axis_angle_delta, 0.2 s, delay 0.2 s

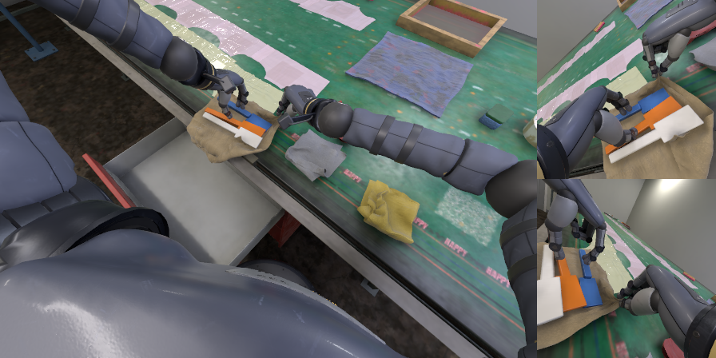R 558 163 877, 18 41 -89, 74 54 40, 0, tips 13 39 125, 25 48 125, 3 46 125, -10 43 56, -22 42 51. L 501 285 898, -1 -3 -100, -98 21 0, 33, tips 15 -22 124, 24 -70 125, 7 -70 125, -10 -40 66, -21 -39 60. Base. Head 22 62. Camera 109 25 1347, 43 18 -88, 38 -93 0

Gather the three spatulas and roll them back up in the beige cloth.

right position: 0.0 0.0 0.0; thumb: 0.3 2.0 -0.8; index: -0.4 -0.9 -0.4; middle: 0.2 -0.8 -0.4; ring: 0.0 0.0 0.0; little: 0.0 0.0 0.0
left position: 2.5 -0.5 -0.4; rotation: 0.00 0.00 -1.00 4.3; gripper: 2.5; thumb: 0.0 -0.4 0.0; index: 0.0 0.2 0.0; middle: 0.0 0.2 0.0; ring: 0.0 -0.1 0.0; little: 0.0 -0.1 0.0
